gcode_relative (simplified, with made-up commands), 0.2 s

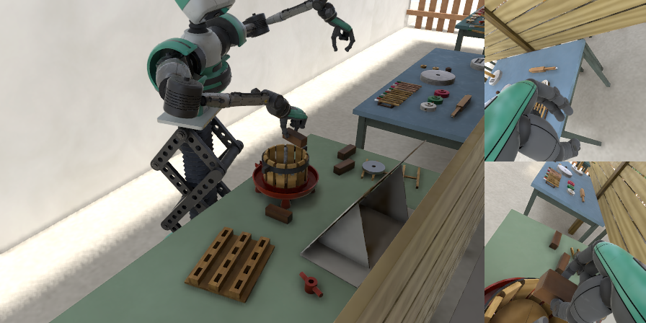R 387 -72 998, -1 18 -98, 52 84 15, 17, tips 15 25 124, 16 68 125, 6 45 63, -10 43 56, -22 42 51. L 480 460 1156, -1 0 -100, -94 -34 1, 33, tips 14 -23 124, 24 -70 125, 6 -70 125, -10 -41 66, -22 -39 60. Base. Camera 680 -1398 1695, -29 80 -52, 95 32 -3

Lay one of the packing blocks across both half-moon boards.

T1 G91 G1 X-7.9 Y3.2 Z0.9 A-0.2 B0.0 C2.1 S1.4
T2 G91 G1 X0.0 Y0.0 Z0.0 A0.0 B0.0 C0.0 S32.5
